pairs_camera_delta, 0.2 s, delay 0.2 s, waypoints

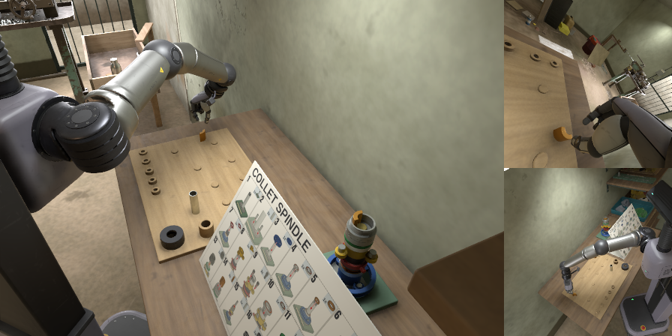R -172 -166 1227, 1 78 62, -88 -29 37, 13, tips 13 21 105, 12 58 106, 6 36 62, -8 34 55. Base. Camera 730, -1 -78 -62

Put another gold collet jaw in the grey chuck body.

position x=+0 y=+32 z=+25 grip=-1 thumb thumb_x=+0 thumb_y=+0 thumb_z=+0 index index_x=+0 index_y=+0 index_z=+0 middle middle_x=+0 middle_y=+0 middle_z=+0 ring ring_x=+0 ring_y=-1 ring_z=-1 | base forward=+0 left=+0 turn_left=+0.0
